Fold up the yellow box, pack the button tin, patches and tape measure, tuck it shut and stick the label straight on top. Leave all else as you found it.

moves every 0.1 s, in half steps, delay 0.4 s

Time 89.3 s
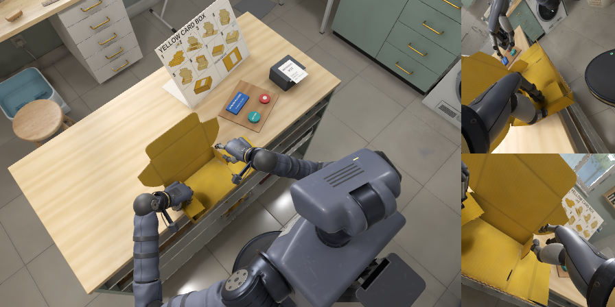C564 R494760371486598513432481571030t531540623i525620615m505549595r490538580l479534565e577769360 L454770331499600503428501430020t515480625i521447626m504443626r487451622l472450609e441743240

Rt500497497r500511494l501508491
Rt496499498l501504494
hold
R495508496499506498500t495501500i500499501m500499501r500500501l500501499
R488526482498520497500t499502501
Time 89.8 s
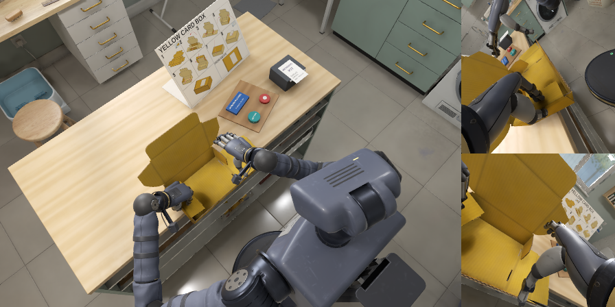C564 R494759371486598513432481571096t520464608i522630608m504628610r488624608l469622587e577769360 L454770331499600503428501430020t515480625i521447626m504443626r487451622l472450609e441743240

R482542469497532495500
R481546467497532495500r500499500
R485542477497524495500
R491538489498512497500
R496530498
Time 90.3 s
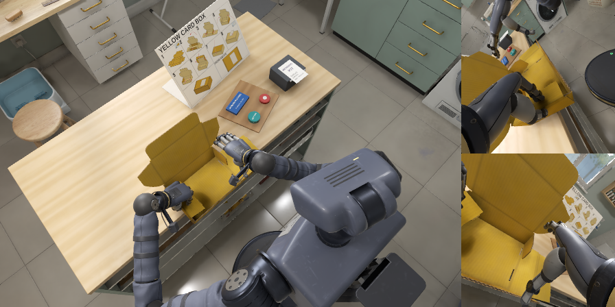C564 R493763368489599513439483578096t515464607i522629608m504629610r488630606l470624585e573771354 L454770331499600502428501430020t515480625i521447626m504443626r487451622l472450609e441743240

hold
R498504501
hold
hold
hold
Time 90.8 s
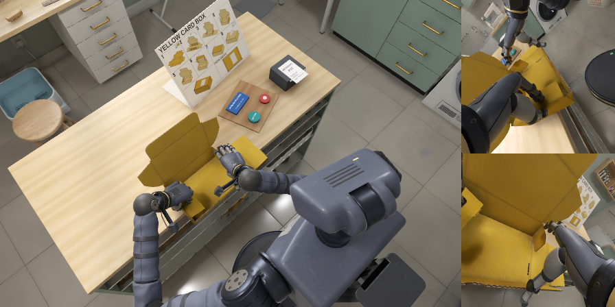C564 R491773364494599512451486586096t516465607i522629608m504629610r488629606l470624585e573772349 L454770331499600502428501430020t515480625i521447626m504443626r487451622l472450609e441743240

Rt499500500
hold
R500500500
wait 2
R497508499i500499500
R496516498t500503503i500496503m500497503r500497503l501498503
R496512498t500505504i499495503m500498501r500493506l502495506
R497508499500502500500t501505504 L497512499
R497506502
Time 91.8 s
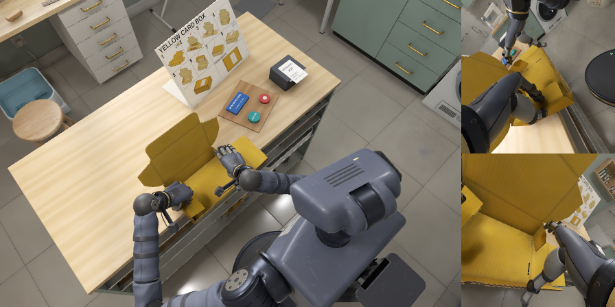C564 R491773364493599512451486586096t515465607i522629608m504629610r488629606l470624585e573772348 L454771331499600502428501430020t515480625i521447626m504443626r487451622l472450609e441743240

hold
hold
hold
hold
R498506504
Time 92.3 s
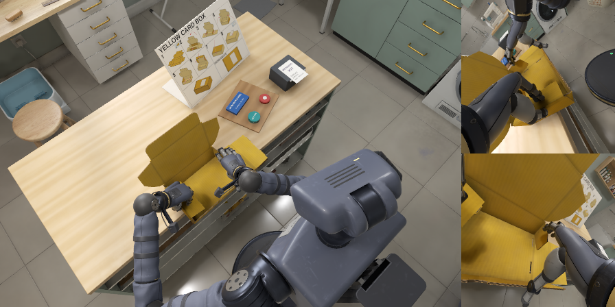C564 R491775363494599511451487586096t514465608i521624611m504627611r488622612l471619591e573773348 L454770331499600502428501430020t515480625i521447626m504443626r487451622l472450609e441743240

hold
hold
R497506502
hold
hold
hold
R499506503
hold
R499508503
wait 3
Lt501488498i499504498m500502499r501500499l500498500
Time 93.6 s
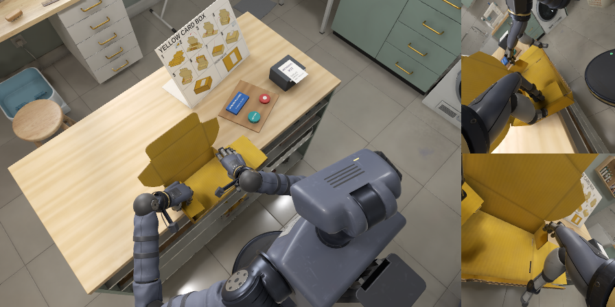C564 R491775364494599512451487586096t515465608i521624611m504627611r488622612l471619591e574773348 L454770331499600502428501430020t515480625i521447626m504443626r487451622l472450609e441743240

Lt501490499i500495500m500497499r500497499l499495500
Lt500493500i500493499m500491500r499485500l499484501
L498512501t500495499i500486500m500491499r500485500l500482500
Lt500496499i500487499m500492500r501491499
Lt500496499i499489499m500496500r501493500l501494499
R501506504 L502506503i500496500
Lt500496500i500501501
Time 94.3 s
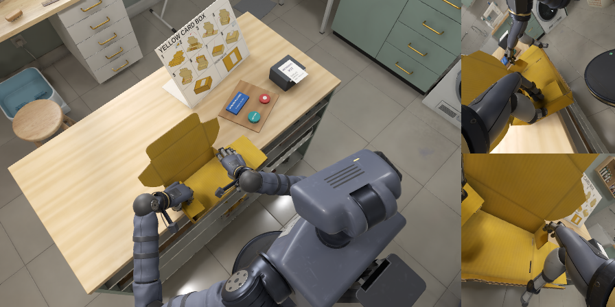C564 R491775363494599512451487586096t514465608i521624611m504628610r488622612l471619591e574773348 L453771331499600502428501430023t515477625i521441625m504437625r487441622l471439610e441743240

L503504505t500494499i500499500r500501500l500502500
Lt501490498i500501499m500501500r500503500l500503500
Lt501489498i500501499
Rt501505504i500499501m500498501r500499501l500499501 L505504504t501489498i500502500
R499506503
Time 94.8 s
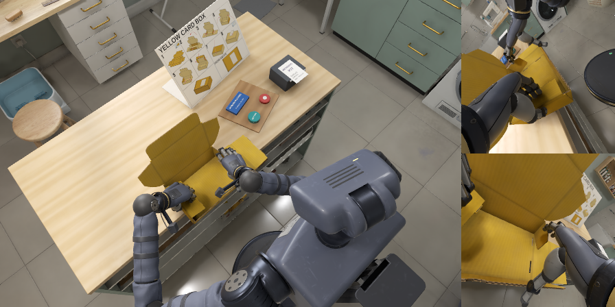C564 R491775363494599512451487586096t515465608i521624611m504628610r488622612l471619591e574773348 L453772331499600502428500430030t515477625i521430626m504433625r488432622l472430609e441743240

Rt501505503 Li500501500m500502499
Rm500498502 Lt501489498i500501500
R498506501 Lt501488497i500502499m500503499
Rt501504503i500499501m500497502r500499500l500499501 Lt501487497
Lt501486497i500502500m500504500
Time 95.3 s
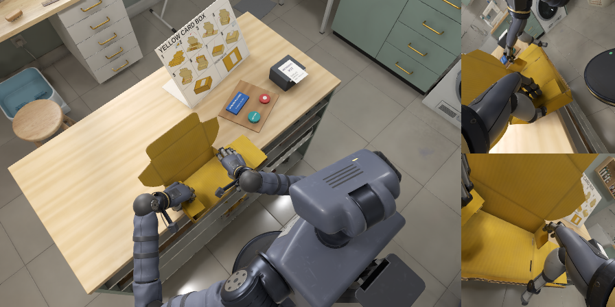C564 R491775364494599512451486586096t514467610i521623612m504628610r488621613l471618592e575773348 L453772331499600501428500430028t515475624i521432625m504432625r488435622l472433609e441743240

Rt501504503 Lt501487497m500504499
Ri500499501r500499501
Rm500496502l500499501 L505504504t501490498i500499500m500503499
Rt502504502 L500506500t501493498i500497500m500501500
R499508503i501499500 L497506495t501494499
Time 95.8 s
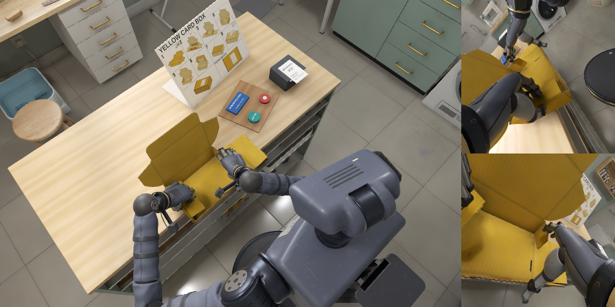C564 R491775363494599512451486586096t514469611i520622613m504627611r488620613l471617593e574773348 L453772331499600501428500430026t515474624i521434624m504432625r488435622l472433609e441743240

R501510502 L497506495t501496499i500497500
R502512499500500500500 Lt501494499i500499500
R502514499
R502514499
R503516498
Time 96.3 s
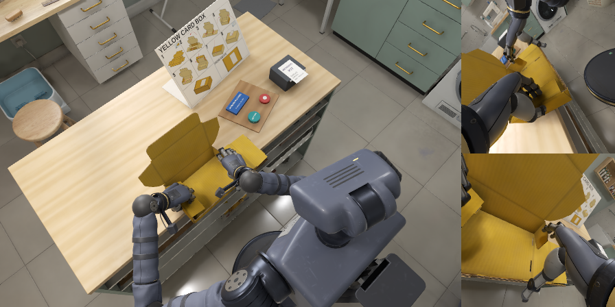C564 R491775364493599512451486586096t514470612i521620614m504627611r488619614l471616593e575773348 L452772330499600502428501430027t515472624i521431624m504431625r488435622l472433609e441742239

R503516498
R502516499
L499506503
hold
hold
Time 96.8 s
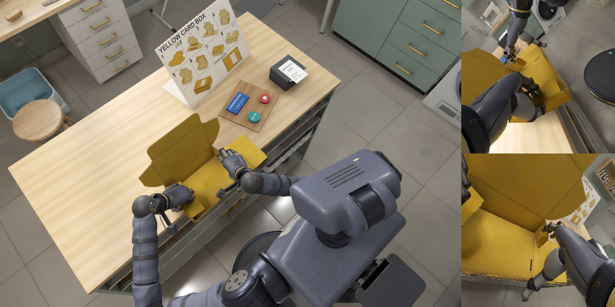C564 R492775363493599513451485586096t515471612i521620614m504630610r488619614l471616594e576773347 L452772330499600502428501430026t515471624i521431624m504430625r488435622l472433609e441742239

L501506504501500497500
R500514500498500497500 L502504506t500499500i500499501m500501500r500498500l500498500
L503504505502500496500t500504500i500498501m500499500r500494500l500494500
R498512501496502498500 L503504505502500496500t500508500i500497500m500497500r500492500l500492500
R499510503495502496500 L503502505501500494500t500510500i500495500m500494500r500492500l500492500
Re500498507 L503500505503500493500i500497500r500496500l500496500
R498510501498500497500 L503500505t500506500i500495500m500492500r500495500l500495500
